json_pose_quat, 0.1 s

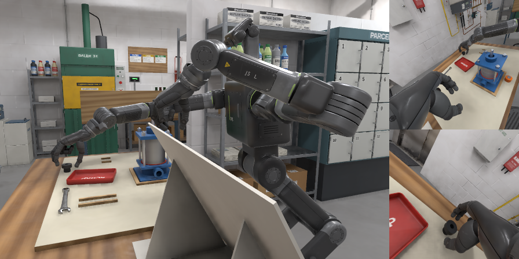R 744 -23 46, 23 7 -97, 93 27 24, 52, tips 15 13 125, 24 80 126, 6 80 125, -10 40 66, -21 39 59. L 376 317 233, -12 -32 -94, -94 34 0, 32, tips 15 -23 125, 23 -70 126, 6 -70 125, -10 -41 66, -22 -39 60. Base. Camera 460 1061 343, -19 -97 -16, -98 19 1
{"right": {"position": [0.744, -0.023, 0.046], "rotation": [0.073, 0.596, 0.794, 0.096], "gripper": 0.052, "thumb": [0.015, 0.013, 0.125], "index": [0.024, 0.080, 0.126], "middle": [0.006, 0.080, 0.125], "ring": [-0.010, 0.040, 0.066], "little": [-0.021, 0.039, 0.059]}, "left": {"position": [0.376, 0.317, 0.233], "rotation": [0.142, 0.567, -0.805, 0.100], "gripper": 0.032, "thumb": [0.015, -0.023, 0.125], "index": [0.023, -0.070, 0.126], "middle": [0.006, -0.070, 0.125], "ring": [-0.010, -0.041, 0.066], "little": [-0.022, -0.039, 0.060]}, "base": [0.000, 0.000, 0.000]}

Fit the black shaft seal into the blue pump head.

{"right": {"position": [0.744, -0.022, 0.043], "rotation": [0.074, 0.596, 0.794, 0.097], "thumb": [0.015, 0.013, 0.124]}, "left": {"position": [0.376, 0.317, 0.234], "gripper": 0.033, "middle": [0.006, -0.071, 0.126], "ring": [-0.010, -0.041, 0.065], "little": [-0.021, -0.039, 0.060]}}
